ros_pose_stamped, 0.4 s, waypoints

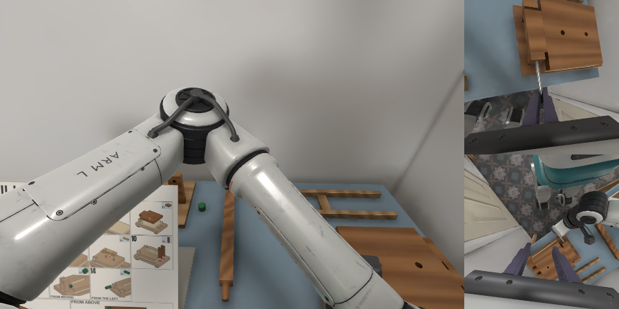R 331 -196 329, 0 0 -100, 32 95 0, 56. L 331 -117 73, 31 -23 -92, 41 -84 34, 9. Base. Camera 148 41 532, 73 38 -56, 47 -89 0
right_pose: {position: {x: 0.3310, y: -0.1959, z: 0.3287}, orientation: {x: 0.162, y: 0.987, z: -0.001, w: 0.000}}
right_gripper: {position: 0.0559}
left_pose: {position: {x: 0.3306, y: -0.1169, z: 0.0733}, orientation: {x: 0.952, y: 0.236, z: 0.123, w: 0.150}}
left_gripper: {position: 0.0090}
base: {forward: 0.0000, left: 0.0000, turn_left: 0.000}

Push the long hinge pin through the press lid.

right_pose: {position: {x: 0.3312, y: -0.1955, z: 0.3286}, orientation: {x: 0.162, y: 0.987, z: -0.001, w: 0.000}}
left_pose: {position: {x: 0.3411, y: -0.1116, z: 0.0738}, orientation: {x: 0.952, y: 0.237, z: 0.124, w: 0.149}}
left_gripper: {position: 0.0001}
base: {forward: 0.0001, left: 0.0000, turn_left: 0.000}
